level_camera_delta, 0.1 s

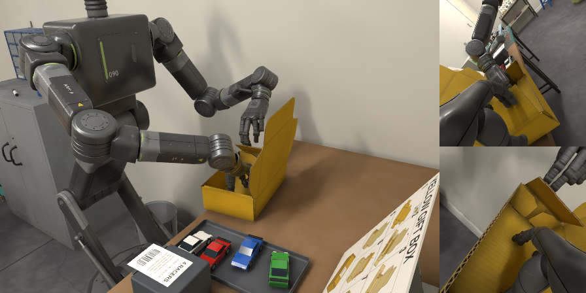R 32 576 910, 8 100 0, 47 -3 88, 96, tips 16 -13 123, 24 105 125, 6 106 125, -10 41 66, -22 40 59. L 80 475 1072, 3 97 -23, 49 18 85, 54, tips 15 -12 124, 23 -79 125, 7 -83 125, -10 -40 66, -21 -39 59. Base. Camera 1390, -2 41 91, 100 5 0

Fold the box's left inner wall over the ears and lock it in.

R496511497499500501493t500503501i500502500m499496501r500500500l500500500 L498518494481503509501t500500500i500497500m500501501r499500500l500500500 B500500500
